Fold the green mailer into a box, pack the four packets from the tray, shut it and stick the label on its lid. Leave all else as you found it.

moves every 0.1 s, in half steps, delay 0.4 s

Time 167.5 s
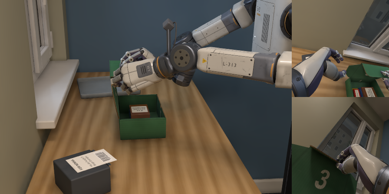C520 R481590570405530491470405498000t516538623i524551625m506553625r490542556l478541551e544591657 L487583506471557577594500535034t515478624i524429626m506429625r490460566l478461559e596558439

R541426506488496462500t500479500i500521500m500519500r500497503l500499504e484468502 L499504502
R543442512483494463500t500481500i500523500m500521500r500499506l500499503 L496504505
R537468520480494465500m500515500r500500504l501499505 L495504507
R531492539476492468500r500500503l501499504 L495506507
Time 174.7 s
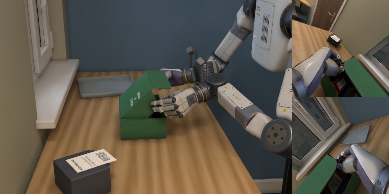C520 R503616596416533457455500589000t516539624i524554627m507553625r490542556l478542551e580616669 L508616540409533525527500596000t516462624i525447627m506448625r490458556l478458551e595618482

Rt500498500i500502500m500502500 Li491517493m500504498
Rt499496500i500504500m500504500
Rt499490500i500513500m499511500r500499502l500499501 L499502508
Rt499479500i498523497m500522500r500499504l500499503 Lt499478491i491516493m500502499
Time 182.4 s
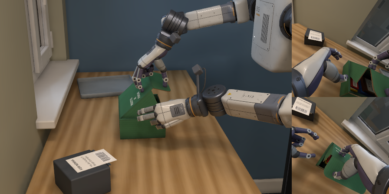C520 R506603553515599501402516491066t515506625i524587625m507588625r490541566l478539559e529565637 L503616524453546575585500553064t515493625i524414625m507414625r490459566l479461559e604580443

L455512494496538498500
L462514497494542500500
L470518505494544500500
L475520513496544500500
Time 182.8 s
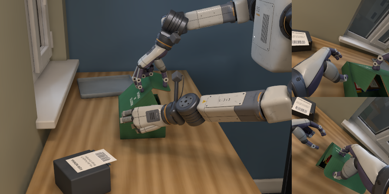C520 R506603553515599502402516491066t515506625i524587625m507588625r490541566l478539559e529565637 L492619523476548584596500528064t515493625i524414625m506414625r490459566l479461559e591571444

Rt500501501 L475522522496542498500
L478522532496542498500
L478522536496542500500
L484524539497542501500
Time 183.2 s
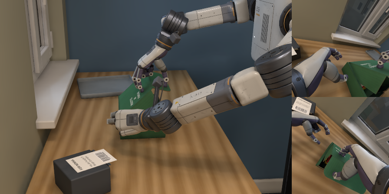C520 R506603553515599502402516491066t515506624i524587625m507588625r490541566l478539559e529565637 L486621523496550587600501504064t515493625i524414625m507414625r490459566l479461559e573559450

L488528538497538501500
L501528538498526499500
L515528537500512500500
L520522526
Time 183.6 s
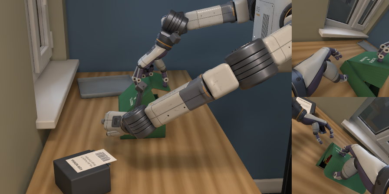C520 R506603553515599502402516491066t515506625i524587625m507588625r490541566l478539559e529565637 L482626528524552582596500472064t515493625i524414625m506414625r490459566l479461559e559559462

L514512513500500500500
hold
hold
R499504502499500502500
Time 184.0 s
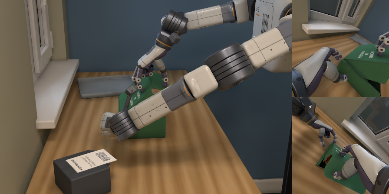C520 R506603553516599501402516491066t515506625i524587625m507588625r490541566l478539559e529565637 L482631535539553575589500454064t515493625i524414625m506414625r490459566l479461559e551564472

R498514506498502514500t500501499 Li500501501
R492526509498504525500e503506514
R483534508499502523500
R474538504498502514500t499501500 Li500502500
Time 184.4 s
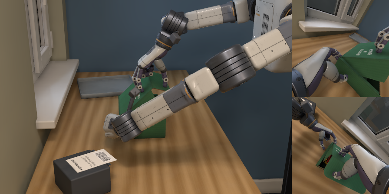C520 R506603553516599501402516491066t515506625i524587625m507588625r490541566l478539559e529565637 L484633537539553575589500454065t515493625i524413625m506414625r490459566l479461559e552565472

R473544502500500511500
R480550500500500515500t497503501
R497548503498500525500 Li500502500
R511546505497500533500t497506501
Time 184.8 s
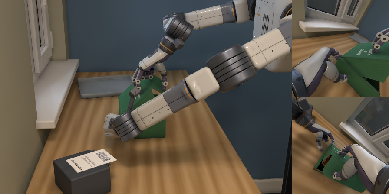C520 R504607554504600500400504493067t517505624i524587625m507588625r490541566l478539559e530566639 L484632536538553575589500455065t515493625i524413626m506414625r490459566l479461559e552565472

R519542506497500538500t497508500 Li500503500
R522538505498500536500t499509501i500497500m500497500e507522499
R514526502498500525500t500509501i500496500m499495500r500500498l501500498e505516498
Ri500495500r500500497e503506499
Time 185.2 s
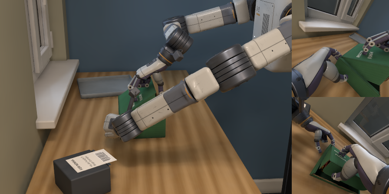C520 R501615554494600500400494493071t516501624i524587625m507588625r490541566l478539559e531570640 L484633537539553576589500455065t515493625i524413626m506414625r490459566l479461559e552565472

Rm500494499r500500497l500501498
hold
Rl500500499 Li501503500
Rm500495500
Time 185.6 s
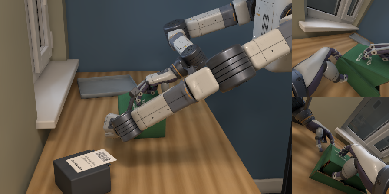C520 R503620554473596498404473493070t516504624i524588625m507589625r490541566l478539559e532575640 L484633537539553575589500455064t515493625i524413625m506414625r490459566l479461559e552565472

Rt500507500
R502502505502498490500t500503500i500498500m500498500 Li500503500
R504502510504496476500t500500501i500501500m500500499
R506502511503496467500t500498500i500502500m500502500
R509508510503498467500t499498500i500503500m500503500 Li499503500
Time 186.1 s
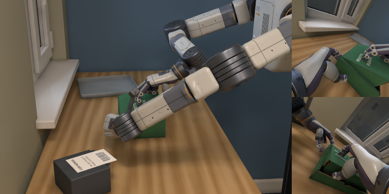C520 R504621554470596498405470493068t516504625i524586625m506587625r490541563l478540556e532575640 L484633537539553575589500455064t515493625i524413625m506414625r490459566l479461559e552565472

R510514507504500469500t499492500i499511500m499510501r500500501l500500501
R513518505503500473500t499491500i499513500m499513501r500500502l500500502
R512518503503500477500t500494499i499510499m498511500
R510520502502500479500m499507500r500500502l500500502e500502500
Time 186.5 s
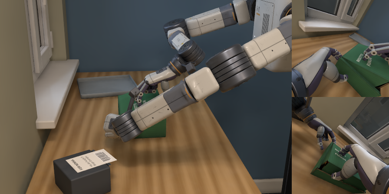C520 R505620555484599498402484491075t516501625i524590625m507592624r490541563l478539556e532574642 L484633537539553575589500455064t515493625i524414625m506414625r490459566l479461559e552565472

R508520501503502482500i500499501
R506518502501502487500t500499500m499501501l501500501
R506514502501500492500m499499501r500500501
R505514504500500494500m499497502 Li500501500
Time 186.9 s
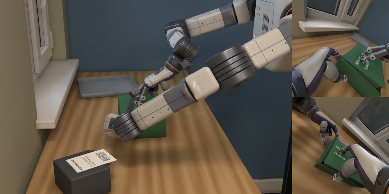C520 R508622556499600500400499490096t515493624i523603625m507605624r490541564l478539558e532574643 L484632537539553575589500455064t515493625i523414625m506414625r490459566l479461559e552565472

Rm499495502
R501514503m499493502
Rm499492502
Ri500499500m499491502
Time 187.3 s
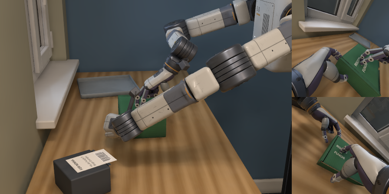C520 R509624556505600500401505490096t515491624i523603625m506609624r490540566l479539559e532574642 L484632537539553575589500455064t515493625i523414625m506414625r490459566l479461559e552565472

Rm499490502
Rm499488502
Rm500487503
R503510503t500507500i500493500m500488502 L499496497499498502500t500495500i500501500m500505500
R506492502500496494500t500513500i500487500m500484501 L495478485492490503500i501500500
R506474502500490494500t500512500i500488500m500486501 L493458471483482508500i501500500m500505500
R501468503500482496500t500511500i500488500m500488500 L496448464478476510500t500500499i500501500m500501500
R498472504499478497500t499514500i500487500m500488500 L504450465476472511500t500491499i499506500m500504499r500500499
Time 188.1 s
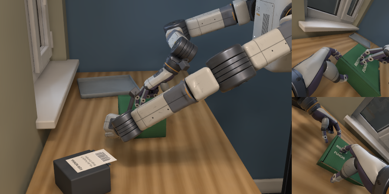C520 R509624556504600500401504490096t515491624i523602625m506608624r490540566l479539559e532574642 L484633537539553575589500455064t515493625i524414625m506414625r490459566l479461559e552565472

R491482511498472499500t500514500i500488500m500488500 L509454469476470511500t500497500i499505500m500501500r500500501
R485488520497468501500t500512500i500488500m500488500e503480545 L509458473473470512500t500498500i500501500m500501500
R477492529498466504500t500509500i500488500m500488500 L509460473473470512500t500502501i500502500
R474494537499466502500t500509500i500488500m500488500 L510462476473472512500
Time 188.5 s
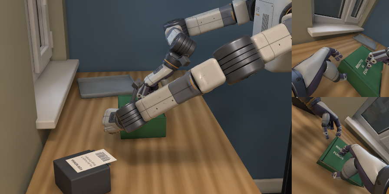C520 R509620556506600501401506484069t515506624i523586625m506592625r490540566l479539559e532572644 L482627532528561574593500464057t515488624i524415625m506419625r490459566l479461559e556556464

R467496542497466501500t500509500i500488500m500488500 L511464474474472511500t500501500
R463496545497464501500t500510500i500495500m500488500 L511466474473470512500
R463498547497464501500i500497500 L510468472475470513500e515430506
R465498546497466501500t501509497i499494498m500496498r500500499l500500499 L510474472473470512500e517454501
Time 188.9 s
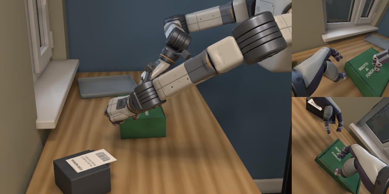C520 R507617560505600501407505465037t515521625i523570625m506576625r490540566l479539559e532569652 L483619526508575566598504483050t515485624i524419625m506421625r490459566l479461559e563541456

R467498542497466501500t500504500i500497500m500496500r500499500l500499500 L511480470474470511500e517474496
R468498539499466502500t501510497i499495499m500494498r500500499l500500499 L510488467474470511500e515494491
R472498536498466504500t502521491i499491496m499489495r500500497l500500498 L508492466473472512500e512512488
R474500535498468504500t500503499i500498499m500498499r500501500l501500500 L507494464473472512500e511528483
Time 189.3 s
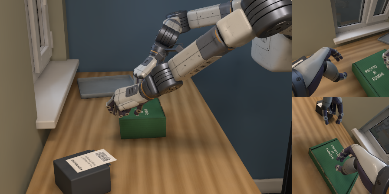C520 R500617568504600501418504444013t515532625i523560626m506561626r490540566l479539559e536566664 L484612520489585552599512502050t515486624i523421625m506421625r490459566l479461559e567526456

R476500531497468501500t500500501i500499500m500500501r500500497l500500498 L507496464473470512500e510538481
R474500530497470501500t499492503i500503501m500504502r500500502l500500501 L506498459474470511500e507544483
R475500528497470501500t499493502m500503502l500500502 L505498457473470512500e504546486
R476502531499470502500i501503501r500500502l500500502 L504498454473470512500e499546491
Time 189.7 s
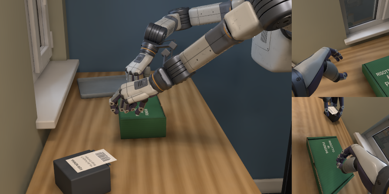C520 R494616576503600501432502426000t516545621i523554624m506554623r490540565l479539558e539564672 L486609513474591533596521519050t515486624i523421625m506421625r490459566l479461559e570524454

R479500530499468502500t500497501r500500501 L506500455475470513500e495546496
R479502528499468502500 L505500452475470513500e498550495
R479500528499468502500 L506500450473470512500e497554497
R480502526499470502500 L504502450474470511500e490546504
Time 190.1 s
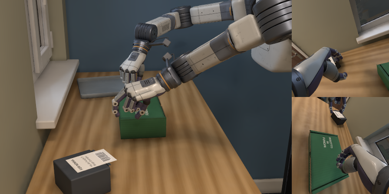C520 R490616582501600500449500414002t515539623i523556625m506556624r490540565l479539559e541563675 L486608505462592510589533532050t515486624i523421625m506421625r490459566l479461559e572532451

R482500523499474502500 L503502456478474510500e485526509
R486502518499478502500 L502502464483480510500e485514511
R491500511 L502500479489488506500e491504505
R496498505500494500500 L501500492
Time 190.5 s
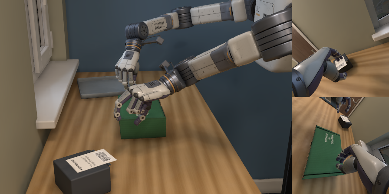C520 R486616588501600499468499405007t515536624i524558625m506557625r490540566l478539559e541564676 L487608494454588485577547542050t515486624i523421625m506421625r490459566l479461559e571542450

R500500500
hold
hold
hold
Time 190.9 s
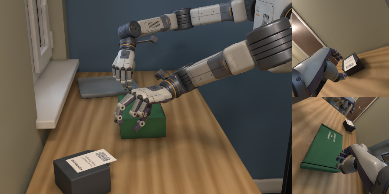C520 R483616592500600498483498402007t515536624i524558625m506557625r490540566l478539559e541565675 L488608486452582468568557546050t515486624i523421625m506421625r490459566l479461559e569545451

L490528493491500511500t500495500i500505500m500504500
L481554488484500523500
L477570484479500530500t500495500i500505500m500504500e473578528
L474564485478500532500t500496500i500505500m500504500
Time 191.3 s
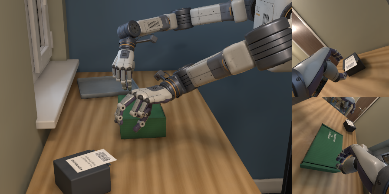C520 R483616592500600499483499401007t515536624i524558625m506557625r490540566l478539559e541565675 L488608486453582468568557546050t515486624i523421625m506421625r490459566l479461559e569545452

L477554484479498530500t500496500i500505500m500504500e481574529
L478544486482500527500t500496500i500505500m500504500e486564527
L479534487484500522500t500496500i500505500m500504500e490552524
L479528487488500519500t500496500i500505500m500504500
